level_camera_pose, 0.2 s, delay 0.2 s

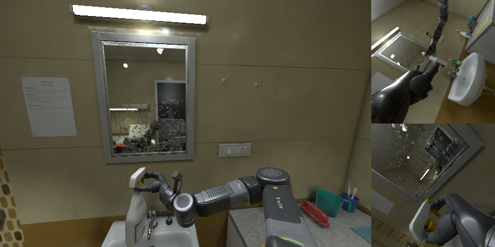R -183 320 466, -99 1 11, 11 1 99, 57, tips 14 10 124, 23 81 125, 6 83 125, -10 43 56, -22 42 51. L -432 508 79, 1 67 74, -57 61 -54, 0, tips 69 -93 79, 22 -46 75, 5 -40 69, -11 -40 69, -29 -50 79. Base. Head -48 9. Camera 1547, 0 16 99, 100 0 0
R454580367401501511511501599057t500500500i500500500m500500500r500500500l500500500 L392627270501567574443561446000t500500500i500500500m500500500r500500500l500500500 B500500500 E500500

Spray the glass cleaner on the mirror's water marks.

R455579366401501511511501599042t507510499i501497500m500495499 L392627270501567574442561446000t496498500i500500496m500498496r500500496l500500498 B500500498
